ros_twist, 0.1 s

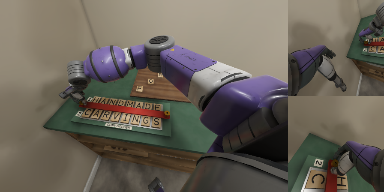R 610 -8 54, -1 -1 -100, 91 40 -1, 30, tips 15 24 124, 24 69 125, 6 69 125, -10 40 66. L 445 221 247, 0 0 -100, -100 0 0, 96, tips 15 12 123, 21 -106 124, 4 -106 125, -13 -107 122. Base. Head -40 47. Camera 153 -52 446, 52 -44 -73, -64 -76 0

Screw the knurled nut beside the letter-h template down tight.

right_twist: {linear: {x: -0.002, y: 0.007, z: 0.005}, angular: {x: -0.02, y: 0.00, z: 1.43}}
right_gripper: {position: 0.030}
right_thumb: {thumb_x: 0.000, thumb_y: 0.000, thumb_z: 0.000}
right_index: {index_x: 0.000, index_y: 0.000, index_z: 0.000}
right_middle: {middle_x: 0.000, middle_y: 0.000, middle_z: 0.000}
right_ring: {ring_x: 0.000, ring_y: 0.000, ring_z: 0.000}
left_twist: {linear: {x: 0.000, y: 0.000, z: 0.000}, angular: {x: 0.00, y: 0.00, z: 0.00}}
left_gripper: {position: 0.096}
left_thumb: {thumb_x: 0.000, thumb_y: 0.000, thumb_z: 0.000}
left_index: {index_x: 0.000, index_y: 0.000, index_z: 0.000}
left_middle: {middle_x: 0.000, middle_y: 0.000, middle_z: 0.000}
left_ring: {ring_x: 0.000, ring_y: 0.000, ring_z: 0.000}
cmd_vel: {linear: {x: 0.000, y: 0.000}, angular: {z: 0.00}}
head: {pan: 0.00, tilt: 0.00}
